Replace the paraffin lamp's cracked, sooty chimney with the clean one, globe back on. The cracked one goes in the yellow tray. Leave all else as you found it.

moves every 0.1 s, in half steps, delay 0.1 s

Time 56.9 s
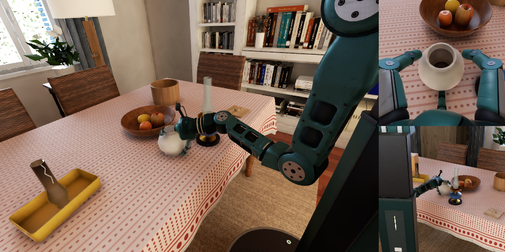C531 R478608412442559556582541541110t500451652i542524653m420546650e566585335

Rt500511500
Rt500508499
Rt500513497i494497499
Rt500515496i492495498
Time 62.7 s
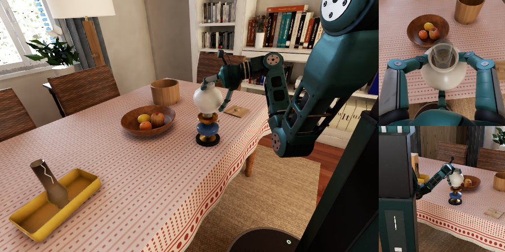C531 R519569430441560554581542542097t500464651i537521654m420546650e568582353

R500524500
R500524500
R500522500
R500522500
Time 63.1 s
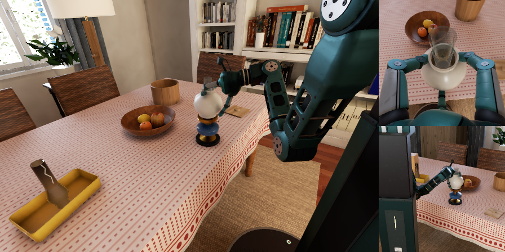C531 R519574430441560554581542542097t500464651i537521654m420546650e568583350

R500518500
R500514500
R500510500
R500508500
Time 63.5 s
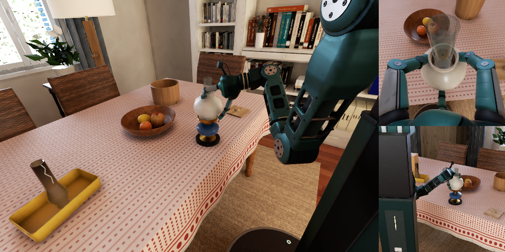C531 R519577430441560554581542542097t500464651i537521654m420546650e568583348

hold
hold
Rt500489500i510506500
Rt500476501i517510500
Rt500472501i517510500
